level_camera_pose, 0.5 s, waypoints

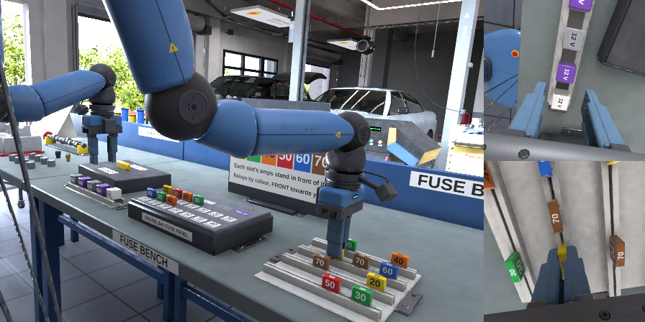R 196 277 652, 0 100 0, -65 0 -76, 8. L -382 193 1004, 0 100 0, 65 0 76, 44. Base. Camera 1176, 1 18 98, 100 -5 0
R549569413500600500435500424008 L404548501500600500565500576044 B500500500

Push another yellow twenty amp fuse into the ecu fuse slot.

R548563414500600500435500424000 L405548501
